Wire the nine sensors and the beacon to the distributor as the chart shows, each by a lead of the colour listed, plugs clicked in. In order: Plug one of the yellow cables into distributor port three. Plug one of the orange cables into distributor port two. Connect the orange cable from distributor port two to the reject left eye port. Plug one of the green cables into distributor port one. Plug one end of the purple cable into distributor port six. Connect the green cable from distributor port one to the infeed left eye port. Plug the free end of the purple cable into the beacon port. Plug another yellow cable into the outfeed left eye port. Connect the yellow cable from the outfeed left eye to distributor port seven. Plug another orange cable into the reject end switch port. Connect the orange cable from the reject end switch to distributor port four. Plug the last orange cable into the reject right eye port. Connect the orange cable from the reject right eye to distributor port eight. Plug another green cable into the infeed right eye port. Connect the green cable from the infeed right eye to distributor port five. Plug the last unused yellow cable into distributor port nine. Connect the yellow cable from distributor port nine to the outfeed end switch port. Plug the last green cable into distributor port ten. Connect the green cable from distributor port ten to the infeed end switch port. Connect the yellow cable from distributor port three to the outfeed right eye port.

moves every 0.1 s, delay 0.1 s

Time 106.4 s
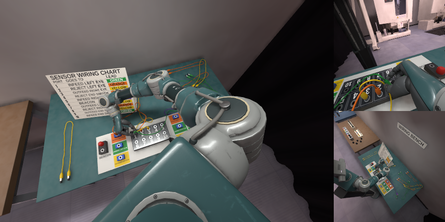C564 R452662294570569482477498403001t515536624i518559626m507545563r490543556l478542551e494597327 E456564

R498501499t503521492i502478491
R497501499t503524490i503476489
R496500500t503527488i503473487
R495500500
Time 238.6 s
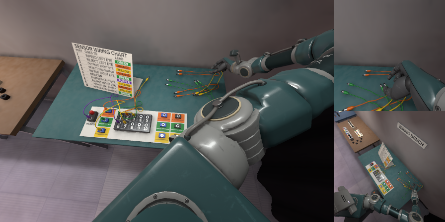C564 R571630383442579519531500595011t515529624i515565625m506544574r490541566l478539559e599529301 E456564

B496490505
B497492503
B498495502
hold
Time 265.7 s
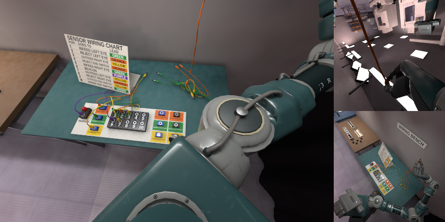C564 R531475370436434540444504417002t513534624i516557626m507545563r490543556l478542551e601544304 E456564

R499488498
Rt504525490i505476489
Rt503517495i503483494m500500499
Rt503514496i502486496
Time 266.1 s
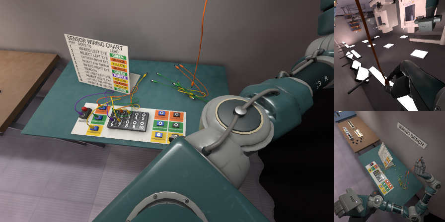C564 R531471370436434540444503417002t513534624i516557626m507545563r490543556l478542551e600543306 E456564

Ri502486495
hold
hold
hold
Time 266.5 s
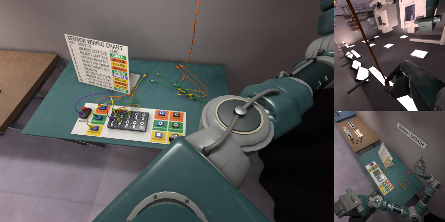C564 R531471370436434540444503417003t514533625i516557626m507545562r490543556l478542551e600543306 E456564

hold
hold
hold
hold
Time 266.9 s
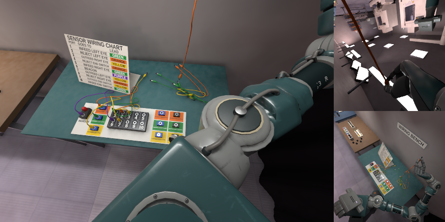C564 R531471370436434540444503417003t514533625i516557626m507545562r490543556l478542551e600543306 E456564

hold
hold
hold
hold
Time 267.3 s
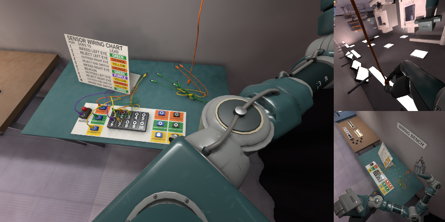C564 R531471370436434540444503417003t514533625i516557626m507545562r490543556l478542551e600543306 E456564

hold
hold
hold
hold
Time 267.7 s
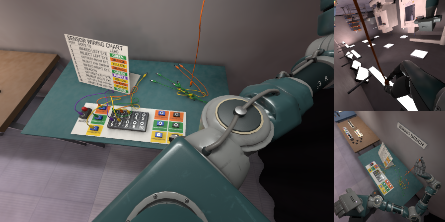C564 R531471370436434540444503417003t514533625i516557626m507545562r490543556l478542551e600543306 E456564

hold
hold
hold
Rt501515495
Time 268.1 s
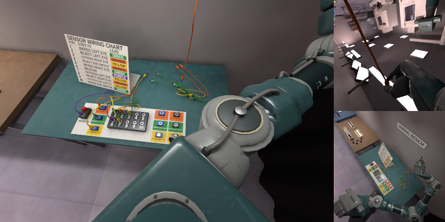C564 R531471370436434540444503417003t514533625i516557626m507545562r490543556l478542551e600543306 E456564

hold
hold
hold
hold
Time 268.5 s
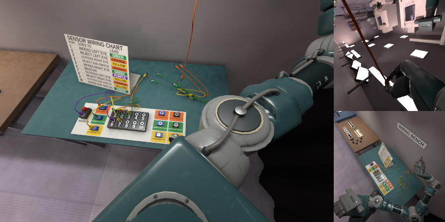C564 R531471370436434540444503417003t513533624i516557626m507545562r490543556l478542551e600543306 E456564

hold
hold
hold
hold
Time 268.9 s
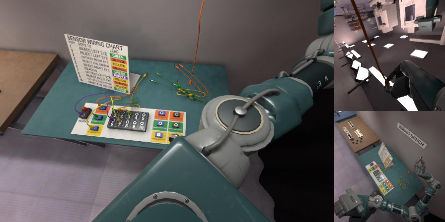C564 R531471370436434540444503417003t513533624i516557626m507545562r490543556l478542551e600543306 E456564

hold
hold
hold
hold
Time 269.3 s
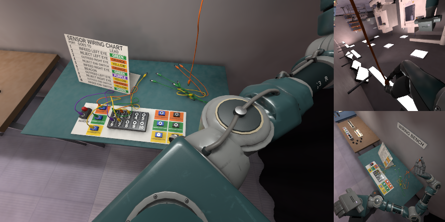C564 R531471370436434540444503417003t513533624i516557626m507545562r490543556l478542551e600543306 E456564

hold
hold
hold
hold
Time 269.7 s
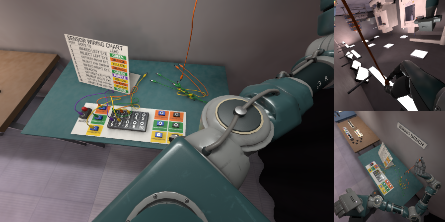C564 R531471370436434540444503417003t513533624i516557626m507545562r490543556l478542551e600543306 E456564

hold
hold
hold
hold
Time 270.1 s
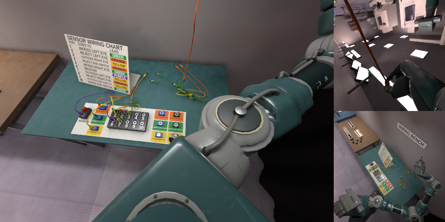C564 R531471370436434540444503417003t513533624i516557626m507545562r490543556l478542551e600543306 E456564

hold
hold
hold
hold
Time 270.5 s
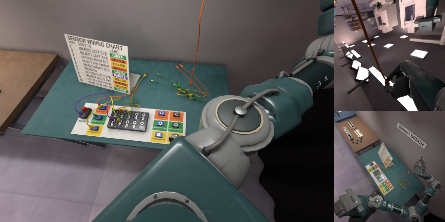C564 R531471370436434540444503417003t513533624i516557626m507545562r490543556l478542551e600543306 E456564

hold
hold
hold
hold
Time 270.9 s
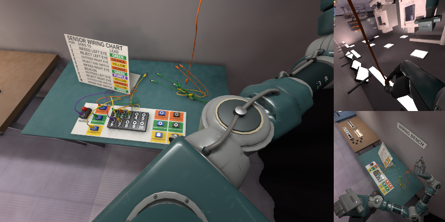C564 R531471370436434540444503417003t513533624i516557626m507545562r490543556l478542551e600543306 E456564

hold
hold
hold
hold
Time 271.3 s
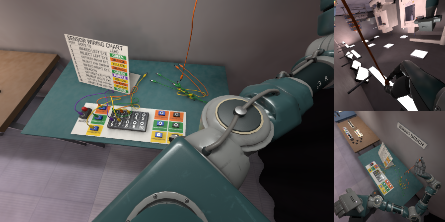C564 R531471370436434540444503417003t513533624i516557626m507545562r490543556l478542551e600543306 E456564

hold
hold
Rt503514496
hold
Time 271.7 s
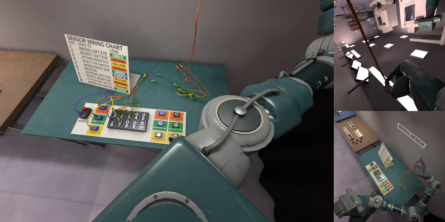C564 R531471370436434540444503417003t513533624i516557626m507545562r490543556l478542551e600543306 E456564

hold
hold
hold
hold
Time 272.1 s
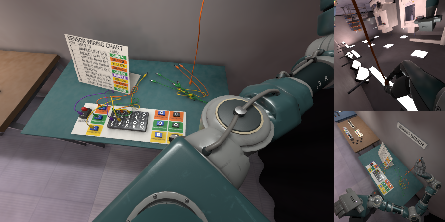C564 R531471370436434540444503417003t513533625i516557626m507545562r490543556l478542551e600543306 E456564

hold
hold
hold
hold
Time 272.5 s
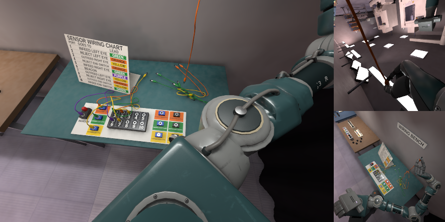C564 R531471370436434540444503417003t513533625i516557626m507545562r490543556l478542551e600543306 E456564

hold
hold
hold
hold
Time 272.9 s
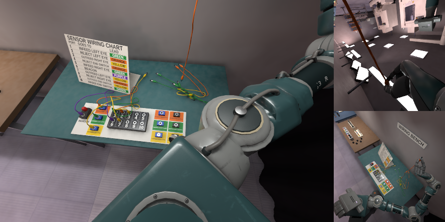C564 R531471370436434540444503417003t513533625i516557626m507545562r490543556l478542551e600543306 E456564

hold
hold
hold
hold
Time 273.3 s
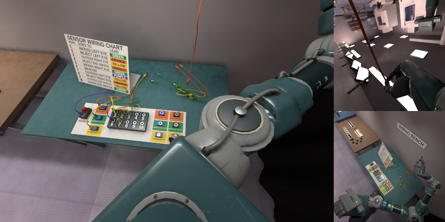C564 R531471370436434540444503417003t513533625i516557626m507545562r490543556l478542551e600543306 E456564

hold
hold
hold
hold
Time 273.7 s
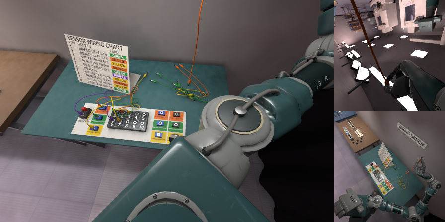C564 R531471370436434540444503417003t513533625i516557626m507545562r490543556l478542551e600543306 E456564

hold
hold
hold
hold
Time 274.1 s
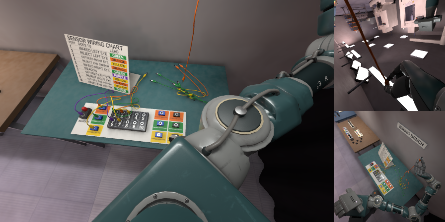C564 R531471370436434540444503417003t513533625i516557626m507545562r490543556l478542551e600543306 E456564

hold
hold
hold
hold
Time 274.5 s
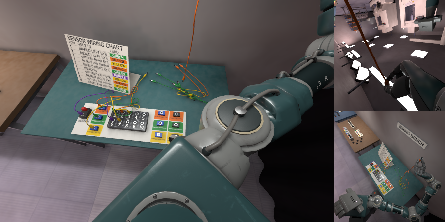C564 R531471370436434540444503417003t513533625i516557626m507545562r490543556l478542551e600543306 E456564

hold
hold
hold
hold
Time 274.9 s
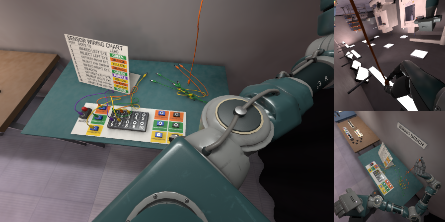C564 R531471370436434540444503417003t513533625i516557626m507545562r490543556l478542551e600543306 E456564

hold
hold
hold
hold
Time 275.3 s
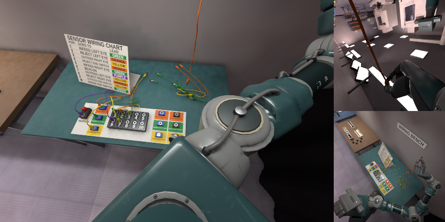C564 R531471370436434540444503417003t513533625i516557626m507545562r490543556l478542551e600543306 E456564

hold
hold
hold
hold
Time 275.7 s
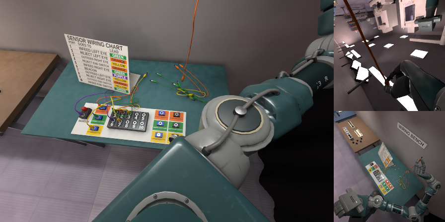C564 R531471370436434540444503417003t513533625i516557626m507545562r490543556l478542551e600543306 E456564

hold
hold
hold
hold
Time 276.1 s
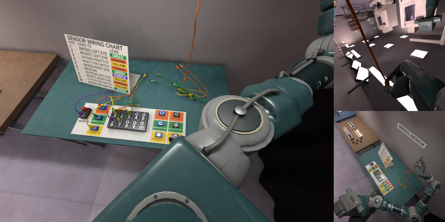C564 R531471370436434540444503417003t513533625i516557626m507545562r490543556l478542551e600543306 E456564

hold
hold
hold
hold
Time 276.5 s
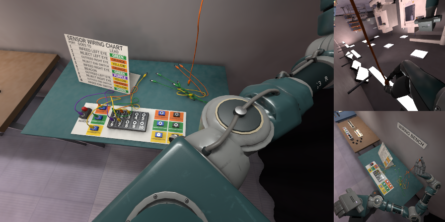C564 R531471370436434540444503417003t513533625i516557626m507545562r490543556l478542551e600543306 E456564

R484504494499501500500
R468510490498502499500
R456514486497505499500t501515495
R450517484496507500500t502516495i503485495
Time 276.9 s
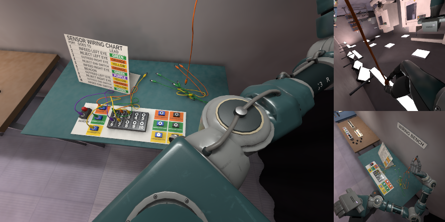C564 R522474368437436543442502419003t513533625i516557626m507545562r490543556l478542551e600543305 E456564

R448521482495508500500
R450525482494508500500t503519494i503482493
R457533481495506500500t503521492i503479491
R465540480497502500500t504524491i504477490
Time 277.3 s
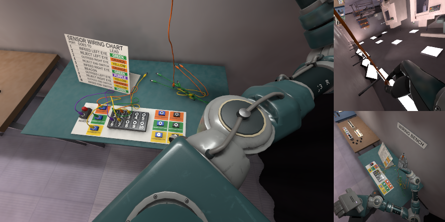C564 R501485361443439555433496426003t513533624i516557626m507545562r490543556l478542551e602545304 E456564

R477546480499496500500t504522492i504479491
R488551481500490500500t503514495i502486495
R501553483502484499500t504516495i503485495e505504492
R509553485503480498500t504519494i503482493
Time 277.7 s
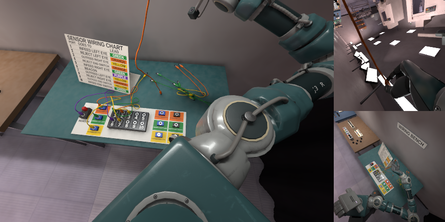C564 R492506353438440551440494420003t512533624i516557626m507545562r490543556l478542551e603550302 E456564

R514552487502478493500t504521493i504480492
R515551488500476488500t504524491i504477490
R516549488500475484500t504526490i503474488
R516548489500476482500t506527488i501472486
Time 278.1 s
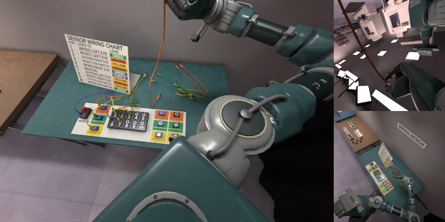C564 R498529347419447526469500405001t511535624i519557626m507545562r490543556l478542551e603548300 E456564

R515550490500477481500t508527488
R514551490500479480500t510527489
R513547490500481479500
R512543491500483477500
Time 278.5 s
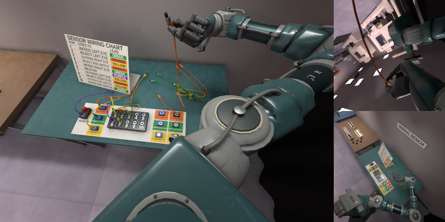C564 R505551341404471498501504400001t510534624i516557626m507545562r490543556l478542551e601546305 E456564

R509539492500485475500
R507536492499487473500
R505535491498489473500
R504535490497490473500
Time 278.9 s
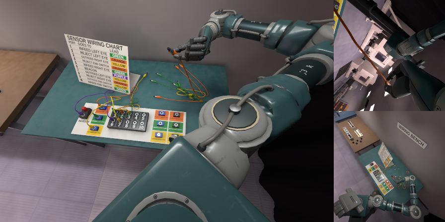C564 R509570337403507476523497403002t513534624i516557626m507545562r490543556l478542551e597545310 E456564

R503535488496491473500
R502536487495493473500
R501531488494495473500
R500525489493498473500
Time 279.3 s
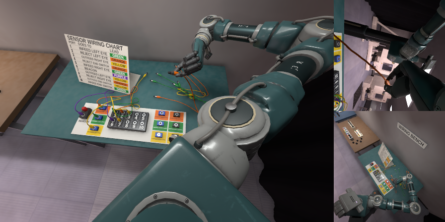C564 R511587332417542463531479407002t514534624i516557626m507545562r490543556l478542551e594546316 E456564

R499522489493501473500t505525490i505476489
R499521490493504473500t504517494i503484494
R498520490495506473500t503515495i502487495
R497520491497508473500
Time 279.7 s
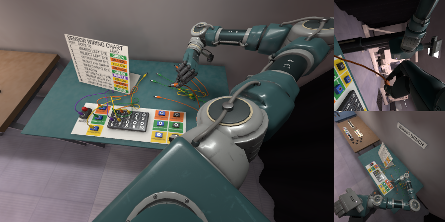C564 R511598328438567459515458410003t514534624i516557626m507545562r490543556l478542551e591548320 E456564

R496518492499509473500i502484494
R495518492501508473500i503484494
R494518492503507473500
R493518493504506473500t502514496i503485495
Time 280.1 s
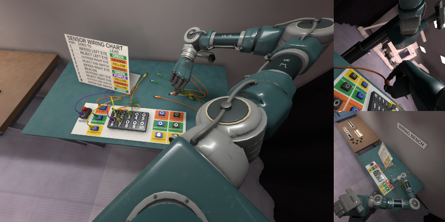C564 R511607325466587464487457411003t515534624i516558626m507545562r490543556l478542551e589549322 E456564

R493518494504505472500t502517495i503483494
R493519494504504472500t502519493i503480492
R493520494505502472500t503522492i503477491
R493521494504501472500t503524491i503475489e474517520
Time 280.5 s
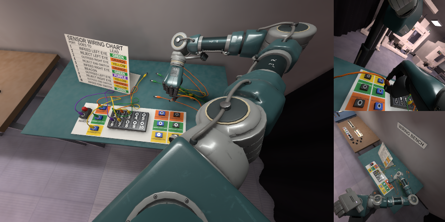C564 R509616323503595470466473410002t514534624i518558626m507545562r490543556l478542551e583554327 E456564

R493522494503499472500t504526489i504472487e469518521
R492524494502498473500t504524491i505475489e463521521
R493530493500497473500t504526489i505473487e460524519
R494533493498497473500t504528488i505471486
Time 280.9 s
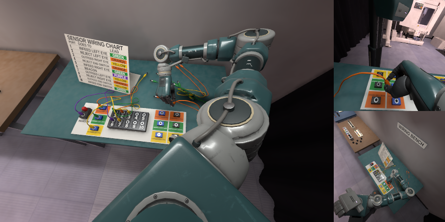C564 R508626321543587474461492409002t514534624i516557626m507545562r490543556l478542551e570562336 E456564

R495531494497497476500
R496528495496498481500
R498525497498499490500t505524491i503475489
R500521498500499497500t506521492i503477490
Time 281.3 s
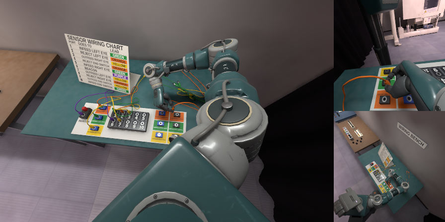C564 R507639319569566471463499407001t512535624i517557626m507545562r490543556l478542551e552573341 E456564

R501512498t507523491i503475489
R500504498500500500500t506517494i502482493
Rt505514496i502486495
hold
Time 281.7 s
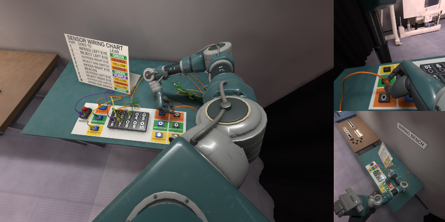C564 R507644319570565472463500407002t513534624i516557626m507545562r490543556l478542551e549577341 E456564

hold
Rt502515495
hold
R501499499
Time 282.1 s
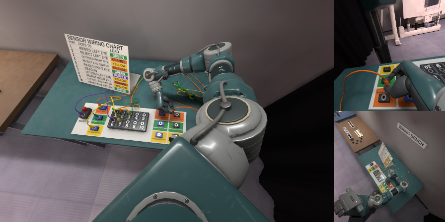C564 R507644319570565472463500407003t515533625i516557626m507545562r490543556l478542551e549577341 E456564

hold
hold
hold
R505501501502498500500
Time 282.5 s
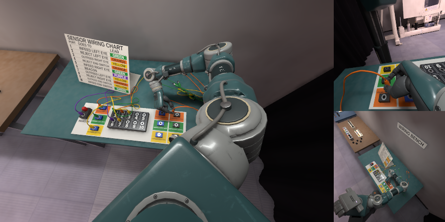C564 R507644319570565472463500407003t514533624i516557626m507545562r490543556l478542551e549577341 E456564

R511503503504496499500
R514503503504495498500
R513503503503496499500
R510506502502498499500
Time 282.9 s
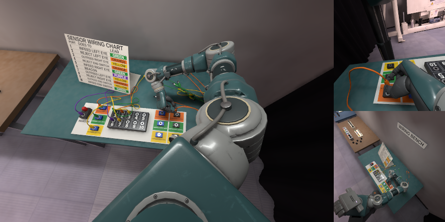C564 R512645321573566479468504405003t514533624i516557626m507545562r490543556l478542551e551576341 E456564

R506509501
R502509500
R501507499
R500504498t501515496
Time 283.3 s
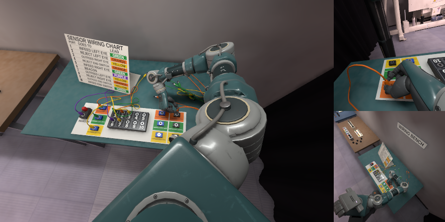C564 R514649322573565480469506405003t514533624i516557626m507545562r490543556l478542551e551577341 E456564

hold
hold
hold
hold
